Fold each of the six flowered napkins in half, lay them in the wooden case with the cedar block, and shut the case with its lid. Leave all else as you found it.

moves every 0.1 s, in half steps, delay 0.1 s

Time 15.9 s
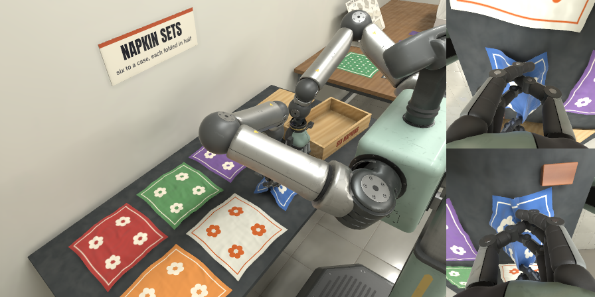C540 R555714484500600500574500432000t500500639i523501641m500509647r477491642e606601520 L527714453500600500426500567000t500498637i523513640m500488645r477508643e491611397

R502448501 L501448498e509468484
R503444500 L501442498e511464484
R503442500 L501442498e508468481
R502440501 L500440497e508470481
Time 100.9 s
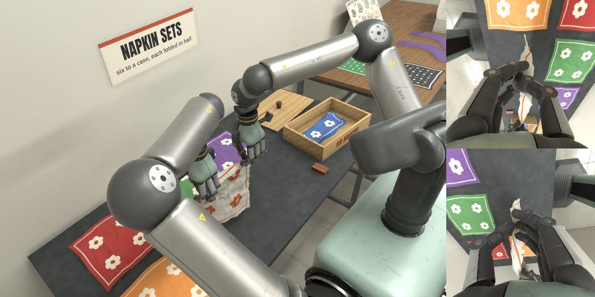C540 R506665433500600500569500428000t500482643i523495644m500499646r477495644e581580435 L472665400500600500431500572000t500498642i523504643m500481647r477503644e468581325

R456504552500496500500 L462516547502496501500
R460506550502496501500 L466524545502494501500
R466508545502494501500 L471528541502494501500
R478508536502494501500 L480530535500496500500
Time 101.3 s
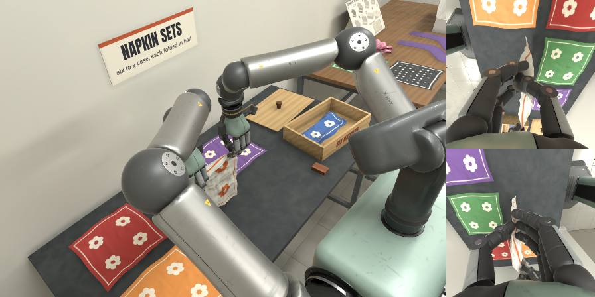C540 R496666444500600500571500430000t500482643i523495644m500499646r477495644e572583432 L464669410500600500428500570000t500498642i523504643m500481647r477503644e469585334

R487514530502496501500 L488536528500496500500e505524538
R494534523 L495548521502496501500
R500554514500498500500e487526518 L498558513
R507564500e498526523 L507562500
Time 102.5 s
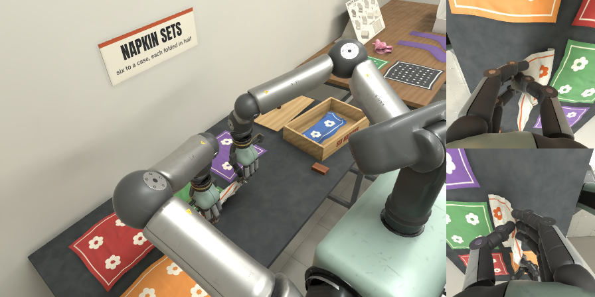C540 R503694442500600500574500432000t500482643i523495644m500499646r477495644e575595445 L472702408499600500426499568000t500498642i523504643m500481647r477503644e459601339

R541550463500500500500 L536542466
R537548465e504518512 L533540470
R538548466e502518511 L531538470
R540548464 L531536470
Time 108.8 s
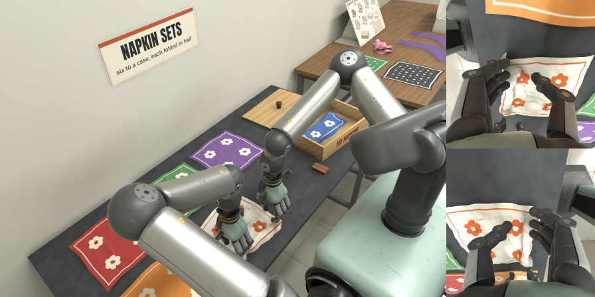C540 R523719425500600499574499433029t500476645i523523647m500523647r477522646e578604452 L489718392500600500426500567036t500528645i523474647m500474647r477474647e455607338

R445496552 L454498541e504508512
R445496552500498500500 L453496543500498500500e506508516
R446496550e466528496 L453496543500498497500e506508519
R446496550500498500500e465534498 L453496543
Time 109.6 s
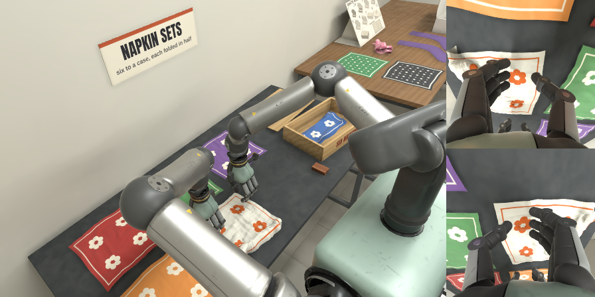C540 R500718446502600498576497435029t500476645i523523647m500523647r477522646e565611448 L470718410503600498424503565036t500528645i523474647m500474647r477474647e458610345

R488498511e483516496 L491496509
L499498502
R503498500
hold
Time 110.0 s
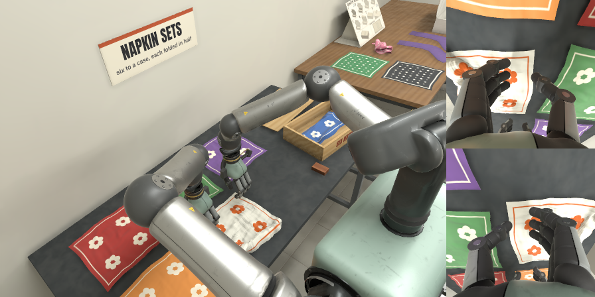C540 R494718451502600498576497435029t500476645i523523647m500523647r477522646e562613447 L465718414503600498424504565036t500528645i523474647m500474647r477474647e459610347

L501498498t500510500i500510500m500510500r500510500
Li500508502m500507502r500507502
Li500508501m500508501r500508501
Li500510500m500509500r500509500
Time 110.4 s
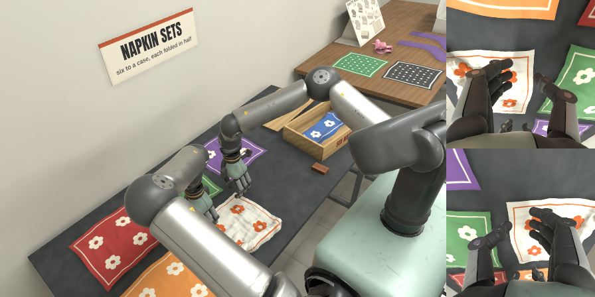C540 R494718451502600498576497435029t500476645i523523647m500523647r477522646e562613447 L465718414503600498424503565036t500534645i523480647m500480647r477479647e459611347

Li500509499m500509499r500510499
Lm500507499r500507499
Li500503499
hold
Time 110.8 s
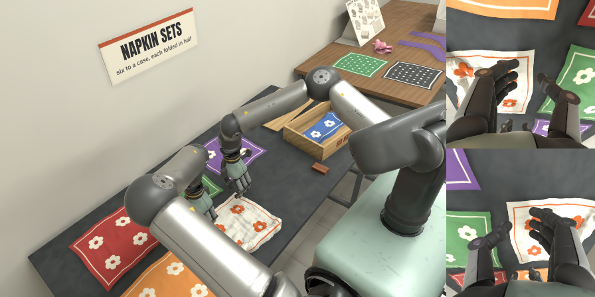C540 R494718451502600498576497435029t500476645i523523647m500523647r477522646e562613447 L465718414503600498424503565031t500537645i523489647m500489647r477489647e459610347

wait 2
Rt500491501i500497501m500497501r500497501
hold
Rt500491500i500497501m500497501r500497501
Rt500492500i500496500m500497501r500497501
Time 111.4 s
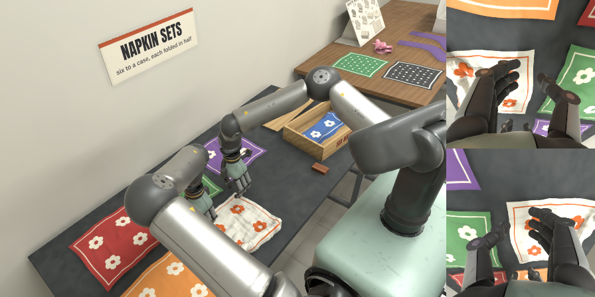C540 R494718451502600498576497435033t500471645i523522648m500521647r477521647e562613447 L465718414503600498424503565030t500538645i523490647m500490647r477490647e459610347

Ri500495500m500496501r500497501
Ri500495499m500495499r500496500
Ri500495499m500494499r500495499
Ri500495499m500494499r500495499
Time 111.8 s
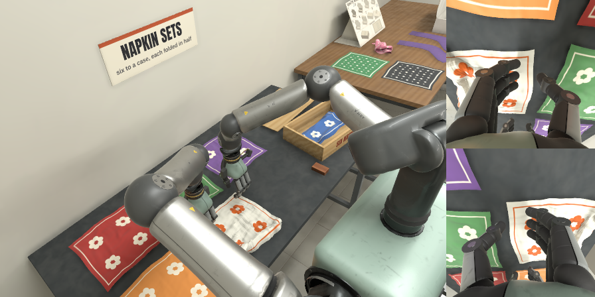C540 R494718451502600498576497435036t500464645i523517648m500517648r477517648e562613447 L465718414503600498424503565030t500538645i523490647m500490647r477490647e459610347

Ri500495499m500495499r500495499
Ri500496499m500496499r500495499
hold
Rr500498500
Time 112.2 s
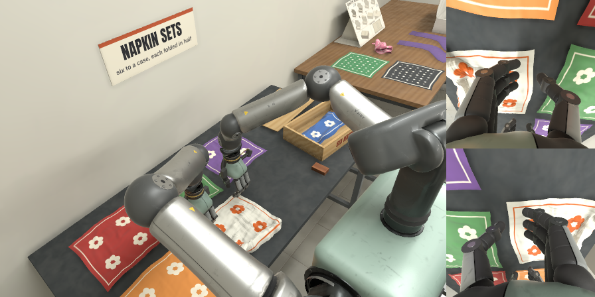C540 R494718451502600498576497435031t500463645i523512647m500511647r477512647e562613447 L465718414503600498424503565030t500538645i523490647m500490647r477490647e459610347

R501500498i500499500 L501500498
R502508497 L502508497500498500500
R502518497500502500500 L502518497500496500500
R502528497 L501526496500494500500
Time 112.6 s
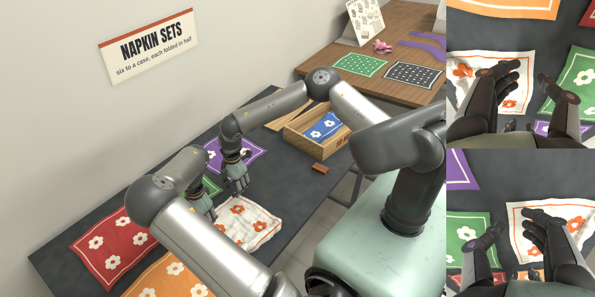C540 R494719451502600498576497435029t500463645i523510646m500510647r477510647e562613447 L465719413503600498423503564030t500538645i523490647m500490647r477490647e459611347

R502532497500502500500 L502532494500494500500
R502534497500504500500 L502534494500494500500
R502532497 L502534494500494500500
R502530497500502500500 L501528496500494500500
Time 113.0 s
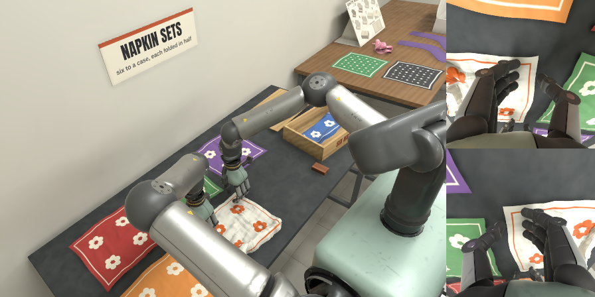C540 R495726450502600498574497433029t500463645i523510646m500510647r477510647e560618448 L465726413503600498421504561030t500538645i523490647m500490647r477490647e458616348

R502522497502502501500 L501522496500494500500
R502512497 L501510496
Rt500498500
Rt500498499
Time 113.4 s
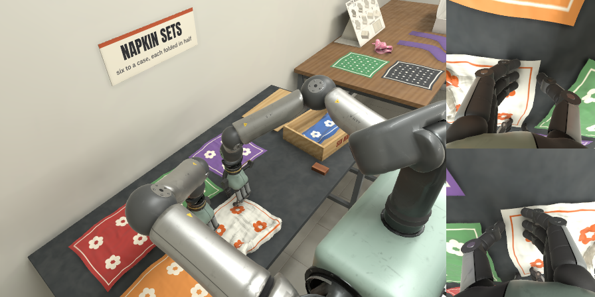C540 R495730450501600499574498432029t500463645i523510646m500510647r477510647e560621448 L465730412503600498419503558030t500538645i523491647m500490647r477490647e457619349

Rt500497499
Lt500495500m500504499
Lt500483501
Lm500503499
Rt500500501 L503506495
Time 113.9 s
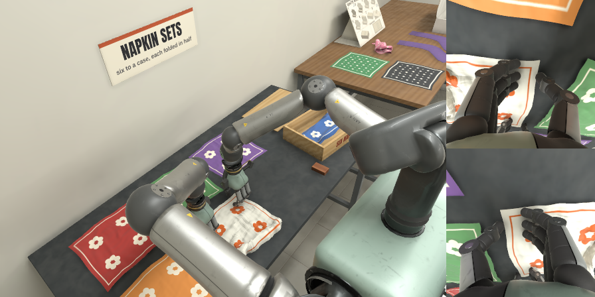C540 R495730450502600498574498432031t500461644i523509646m500509646r477509646e560621448 L465729413502600499419503558023t500534646i523490647m500493646r477490647e457619349

Rt500502501
Rt500503502 Lt500491499
Rt500504502
hold
hold
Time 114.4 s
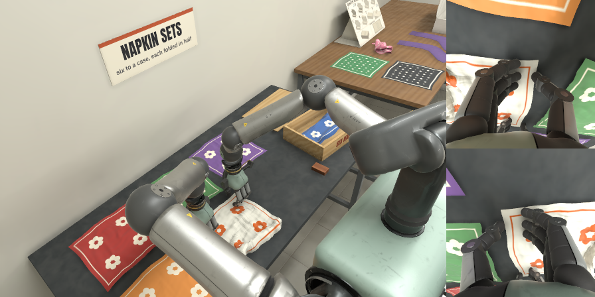C540 R494730450501600499574498432029t500463646i523510646m500510646r477510647e560621448 L465729413502600499418502558017t500529647i523490647m500494646r477490647e457618348

Rt500501500
Rt500500499
Rt500498498
Rt500497497
Rt500504499m500497499
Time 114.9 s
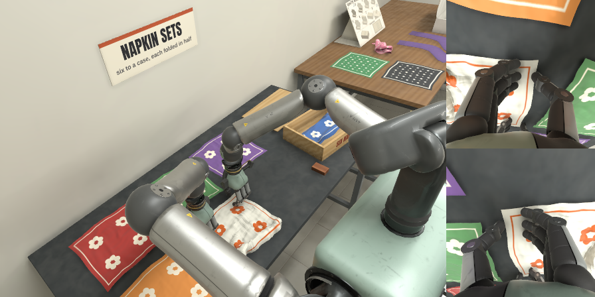C540 R494730450501600499574499432029t500462645i523509646m500509646r477509646e560621448 L465729413502600499418502558017t500528647i523490647m500494646r477490647e457618348

Rt500504502
Rt500505502
Rt500505502
Rt500505501m500499500
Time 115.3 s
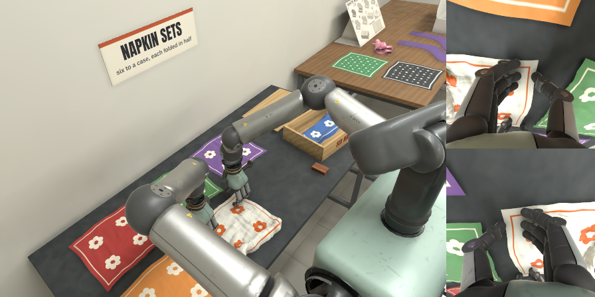C540 R494730450501600499574498432025t500464645i523509646m500507646r477509647e560621448 L465729413502600499418502558017t500528647i523490647m500494646r477490647e457618348

Rt500505501
Rt500505501
Rt500506501
Rt500507501
hold
Rt500506500
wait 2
R506506495498500499500 L506506495498500499500
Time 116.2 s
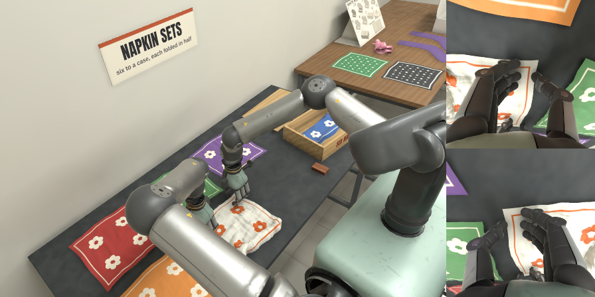C540 R494729450500600499574499432022t500467648i523509646m500506646r477509647e560620448 L465729413502600499418502558017t500528647i523490647m500494646r477490647e457618348

R506506495500500500500 L506506495502500501500
hold
hold
hold
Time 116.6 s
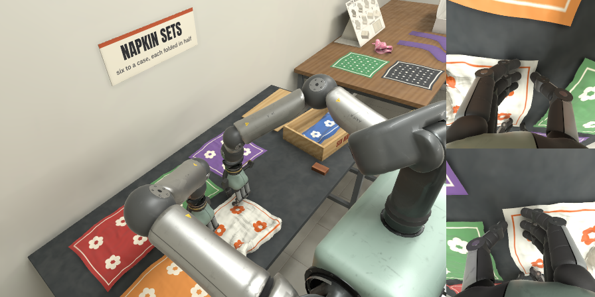C540 R494729450499600500573501432021t500467648i523509646m500506646r477509647e561620449 L465729413500600501418500558015t500526647i523490647m500494646r477490647e456618348

Rt500506500 Lt500488498
Lt500479496
hold
Rt500506500
Lt500490497
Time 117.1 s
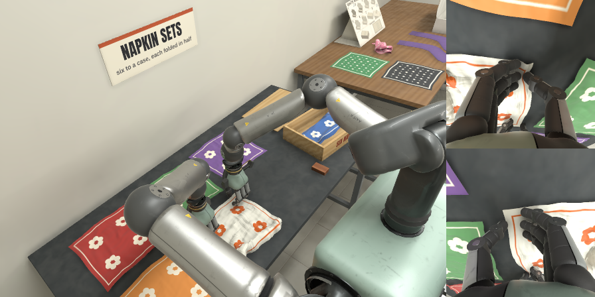C540 R494729450499600500573501432021t500468648i523509646m500506646r477509647e561620449 L465730413501600500418500558001t500513645i523491646m500494646r477490647e456618348

Rt500506500
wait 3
Rt500512498
Rt500514497
hold
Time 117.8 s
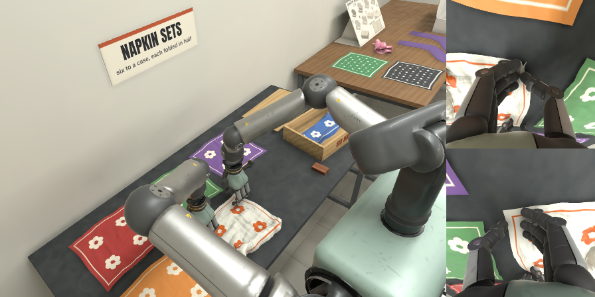C540 R494729450499600501573501432021t500468648i523509646m500506646r477509647e561620449 L465730413501600500418501558000t500508644i523491646m500491646r477490647e456618348

hold
Rt500509498
R505504496t500509497
Rt500509497
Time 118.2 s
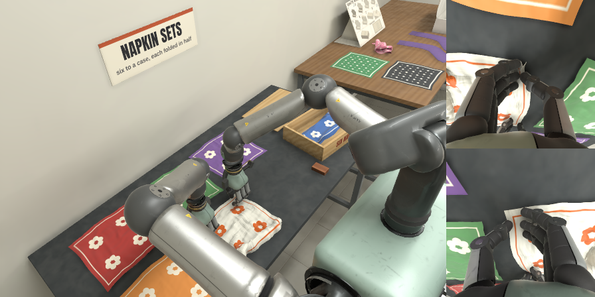C540 R494730450499600500573501432011t500477646i523509646m500506646r477509647e561620449 L465730413501600500418501558000t500508644i523491646m500491646r477490647e456618348

Rt500508497
Rt500507497
hold
Rt500504499
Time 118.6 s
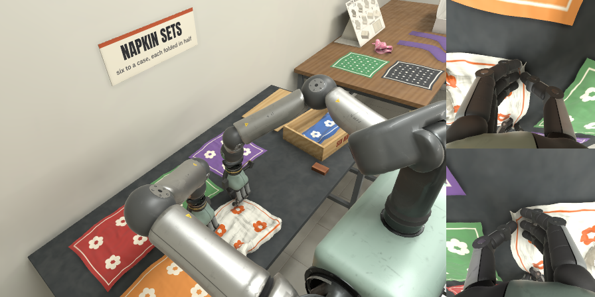C540 R494730450500600500573500432003t500486643i523509646m500506646r477509646e560621449 L465730413501600500418501558000t500508644i523491646m500491646r477490647e456618348

hold
Lt500494498i500503499m500506497r500504499
Lt500496498m500508495
Lt500496499
Lt500497499
hold
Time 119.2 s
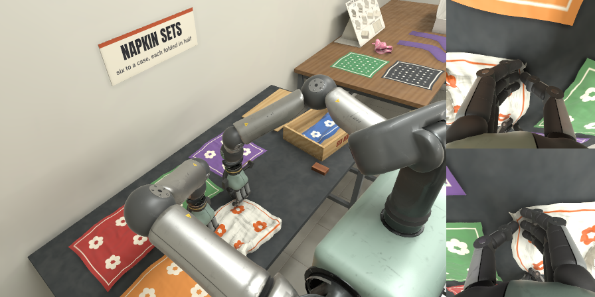C540 R494730450500600500574500432001t500488643i523509646m500507646r477509646e560621449 L465730413501600500418501558000t500508644i523494646m500492645r477494646e456618348

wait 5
Rt500506500i500497499m500496498r500497499
hold
hold
Rt500507499i500499500
hold
hold
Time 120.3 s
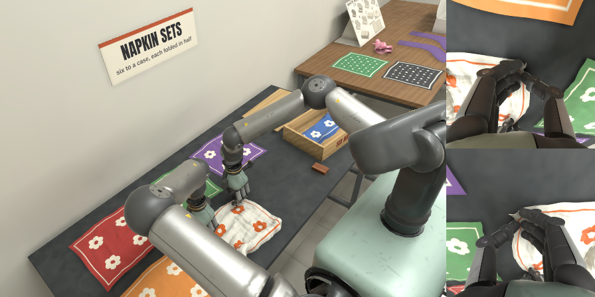C540 R494730450500600500574500432000t500490644i523506645m500507646r477506646e560621449 L465730413501600500418501558000t500508644i523494646m500492645r477494646e456618348

Rt500505498
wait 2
R504498498 L500498497
R503494500 L500492497499502502500
R502488501 L498486499
R499480502 L496480502500502500500
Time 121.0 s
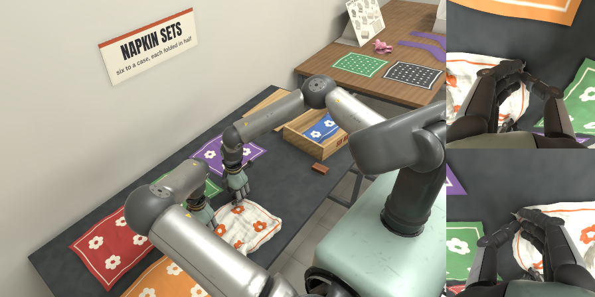C540 R494729450500600500574500432000t500491644i523506646m500508646r477506646e560620449 L465729413501600500418501558000t500508644i523494646m500492645r477494646e457618348

R497476500502500501500 L495478504500502500500
R497478500 L497478505502502501500m500505498
R498478503 L497480505502504501500
R498478503 L495480504
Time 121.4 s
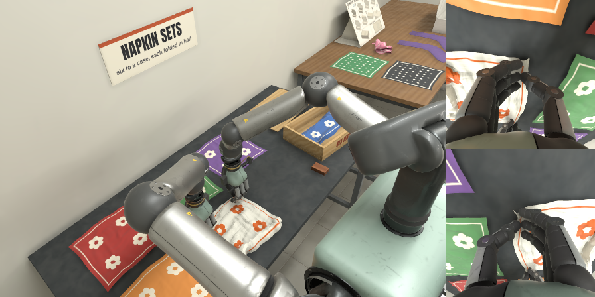C540 R494726451500600500574500432000t500491644i523506646m500508646r477506646e561618448 L464726413500600500419500559000t500508644i523494645m500494644r477494646e457616348

R499482502 L496482502
R500488500 L499486502
R500492500
hold
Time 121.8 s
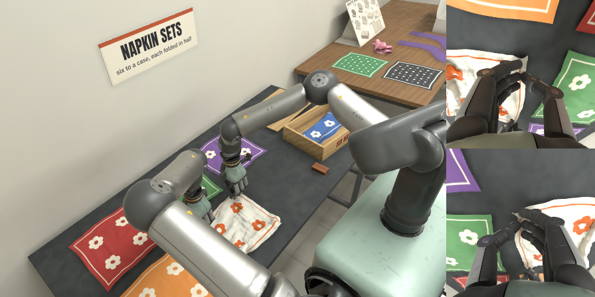C540 R493722452500600500574500432000t500491644i523506646m500508646r477506646e561616448 L463722415500600500420500560000t500508644i523494645m500494644r477494646e458614347

L501498498
hold
Lt500511501i500497501m500496503r500496501
Lt500516501
Lt500518502i500497501
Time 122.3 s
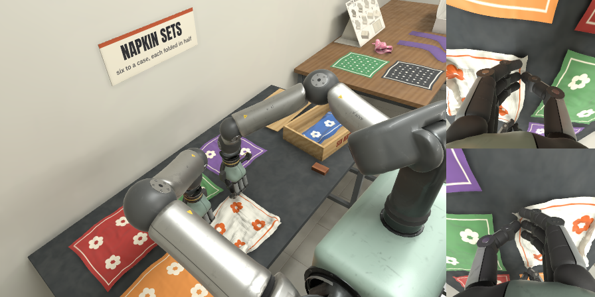C540 R493721452500600500574500432000t500491644i523506646m500508646r477506646e561616448 L463721415500600500420500560002t500512644i523493646m500492645r477492646e458614347

Lt500520502m500499501r500499500
Lt500520500
Lt500519499
Lt500515499
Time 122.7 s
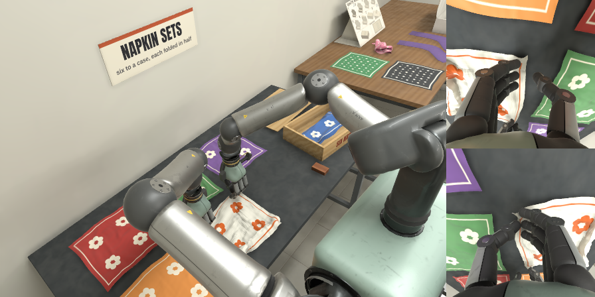C540 R493721452500600500574500432000t500491644i523506646m500508646r477506646e561616448 L463721415500600500420500560026t500534646i523491646m500490647r477491647e458614347

hold
hold
hold
hold
L506506495500502500500
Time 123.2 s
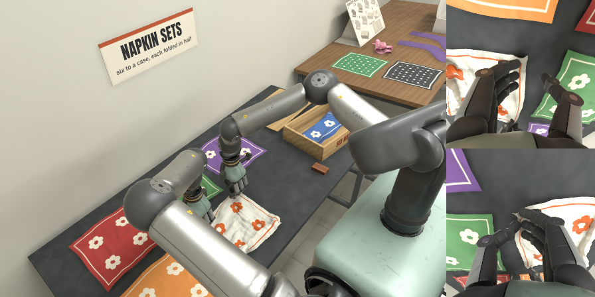C540 R493721452500600500574500432000t500491644i523506646m500508646r477506646e561616448 L463721415500600500420500560037t500545645i523491646m500490647r477491646e458614347

L511512491
L515518489
L518522488
L518524488
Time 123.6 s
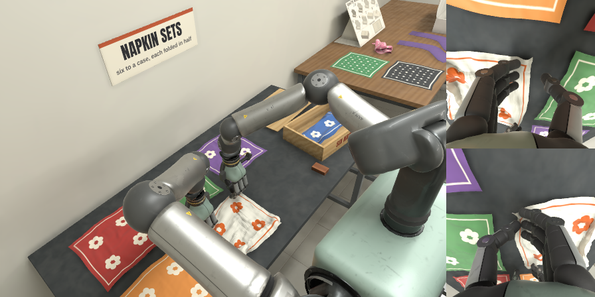C540 R493721452500600500574500432000t500491644i523506646m500508646r477506646e561616448 L465725413500600500421500561037t500546645i523491646m500490647r477491646e457615347

L516522487498500499500
L515520489
L513516492
L509506494
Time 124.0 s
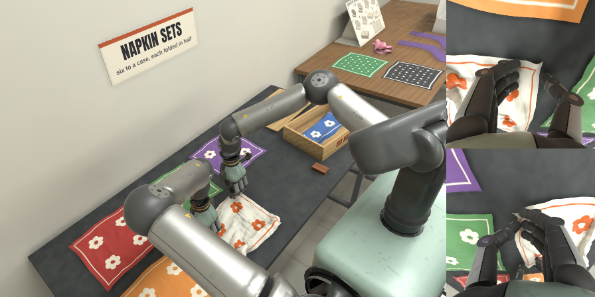C540 R493721452500600500574500432000t500491644i523506646m500508646r477506646e561616448 L468730411501600499421501561037t500546645i523491646m500491647r477491646e456618348

L505502496
hold
hold
Lt500481500
Lt500481501
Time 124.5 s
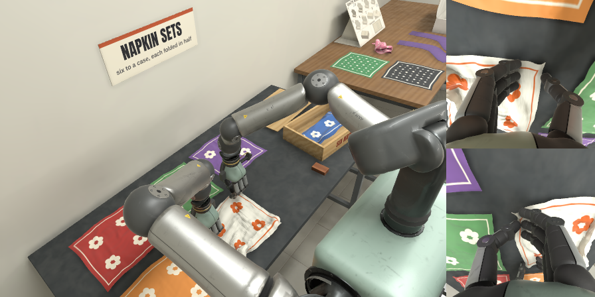C540 R493721452500600500574500432000t500491644i523506646m500508646r477506646e561616448 L469730411500600499421501561035t500545645i523492646m500492646r477491646e456618348

Lt500480500
Lt500479498
Lt500478496
Lt500479496
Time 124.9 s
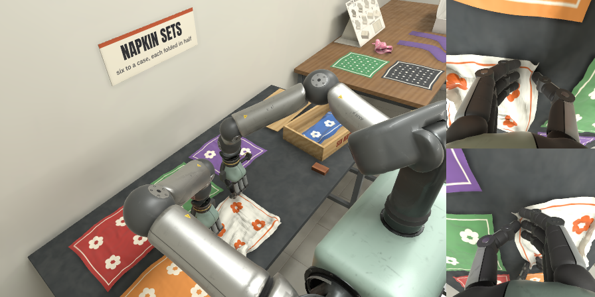C540 R493721452500600500574500432000t500491644i523506646m500508646r477506646e561616448 L469730411500600500421500561017t500526646i523491646m500491647r477491646e456618347

Lt500481496
Lt500483496
Lt500489498
Lt500494499
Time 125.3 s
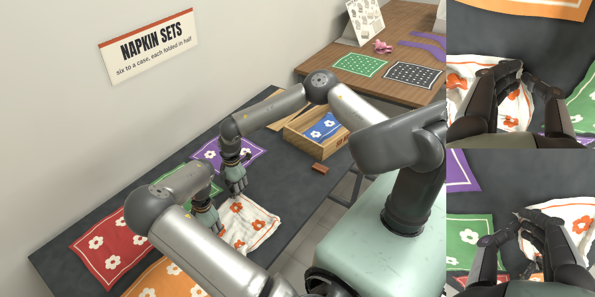C540 R493721452500600500574500432000t500491644i523506646m500508646r477506646e561616448 L469730411500600500421501561001t500508643i523491646m500490647r477491646e456618348

Lt500496499
Lt500497499
Li500503499m500510495r500503499
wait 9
L497498500
R500498500 L492494504
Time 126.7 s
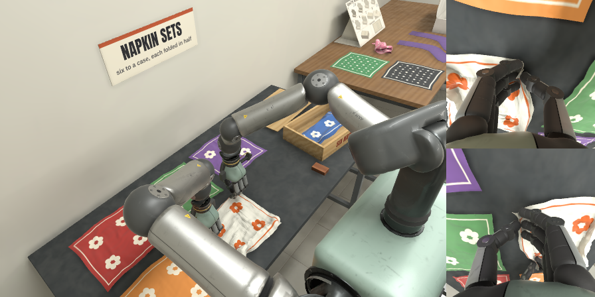C540 R493721452500600500574500432000t500491644i523506646m500508646r477506646e561616448 L469730411500600500421501561001t500508643i523493646m500489646r477494645e456618348

R498496503 L487486508500502500500
R496494502 L482478512502502501500
R495492504 L479470517502504501500
R493488507 L476466520502504501500
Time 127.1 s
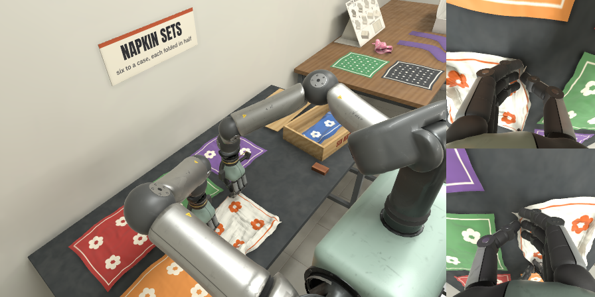C540 R492721452500600500574500432000t500491644i523506646m500508646r477506646e560616447 L465727413500600500422500562000t500508644i523493646m500490646r477494645e457617348

R488484511 L471460524502504501500
R482478515 L469456527500504500500
R479466520 L468454529500504500500
R478456521 L469454527500506500500
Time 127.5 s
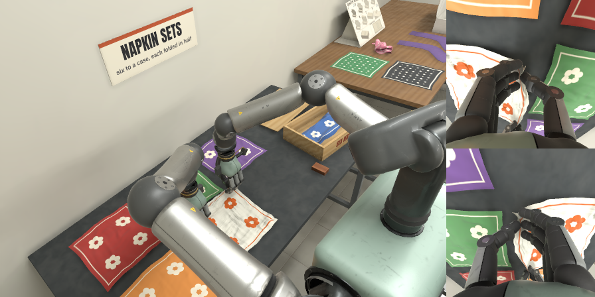C540 R489718455500600500574500432000t500491644i523506646m500508646r477506646e558615445 L460719418500600500423500564000t500508644i523493646m500490646r477494645e459614349

R482450519e480496483 L473452521500506503500e516498516
R486450512 L482450515500504503500
R495448504 L494448505500502500500
R502446497 L501446498
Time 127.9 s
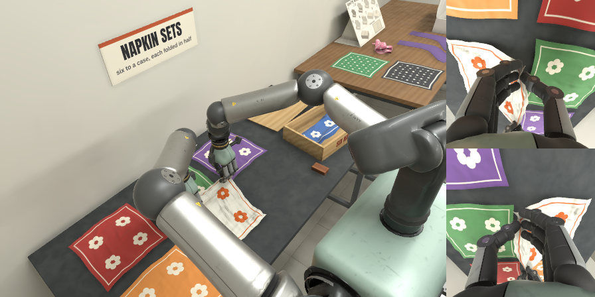C540 R484707460500600500574500432000t500491644i523506646m500508646r477506646e556613442 L453708424500600500426499567000t500508644i523494646m500490646r477494645e462611351

R507442493 L506442495
R511440491 L509442491
R512440489 L510440490
R512440489e509464484 L511442488
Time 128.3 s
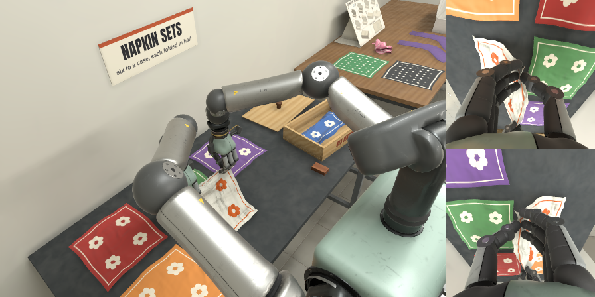C540 R486694459500600500574500432000t500491644i523506646m500508646r477506646e558606440 L454696423500600500426500567000t500508644i523494646m500490646r477494645e464605349

R514440488 L512442489e517464493
R516440487 L514442488e520464492
R518442485 L515444486
R519446484 L516446484
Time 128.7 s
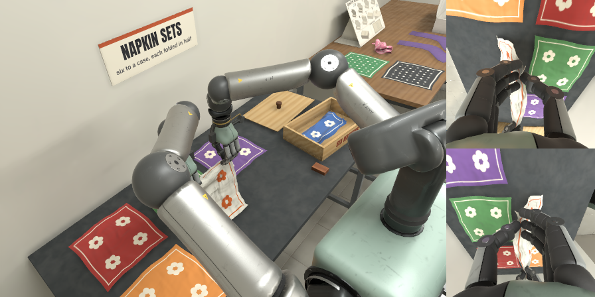C540 R488683456500600500574500432000t500491644i523506646m500508646r477506646e561598438 L456685421500600500426499567000t500508644i523494646m500490646r477494645e467596346

R520448482e514466483 L519446484
R521448480e515464481 L520448482
R522450479e517466480 L521452480
R522456479e517468480 L518456481e516472487
